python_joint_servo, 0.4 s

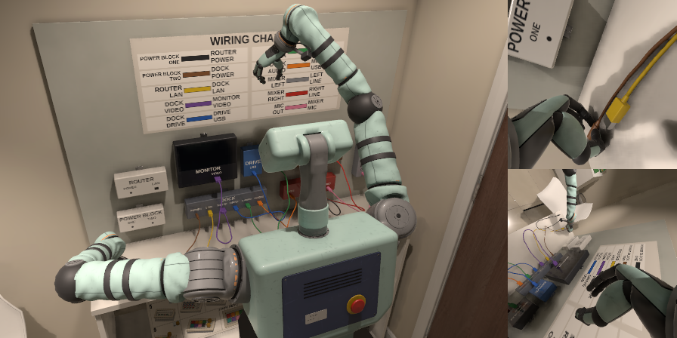R joints 141 42 -63 48 143 -121 2, 524 -80 620, 45 -30 -84, 28 94 -19, 31, tips 13 17 105, 17 61 105, 4 61 105. L joints 47 78 -59 86 54 -44 44, 563 495 0, 4 35 -94, -99 11 0, 1, tips 15 -29 90, 16 -47 91, 5 -37 55. Torso joints 206. Base. Camera -511 346 921, 82 -30 -48, -34 -94 1
right.servo_j([2.459, 0.739, -1.098, 0.839, 2.491, -2.120, 0.033])
right.gripper.move(0.031)
right.move_thumb(0.013, 0.017, 0.105)
right.move_index(0.017, 0.061, 0.105)
right.move_middle(0.004, 0.061, 0.105)
left.servo_j([0.812, 1.359, -1.025, 1.493, 0.945, -0.765, 0.762])
left.gripper.move(0.001)
left.move_thumb(0.015, -0.029, 0.090)
left.move_index(0.016, -0.047, 0.091)
left.move_middle(0.005, -0.037, 0.055)
torso.move(0.206)
base.move(0.000, 0.000, 0.000)

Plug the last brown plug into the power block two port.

right.servo_j([2.459, 0.741, -1.098, 0.841, 2.492, -2.121, 0.035])
right.move_thumb(0.013, 0.017, 0.104)
right.move_index(0.018, 0.061, 0.106)
left.servo_j([0.831, 1.401, -1.017, 1.543, 0.983, -0.801, 0.756])
left.gripper.move(0.000)
left.move_thumb(0.016, -0.037, 0.087)
left.move_index(0.017, -0.039, 0.087)
left.move_middle(0.005, -0.038, 0.054)
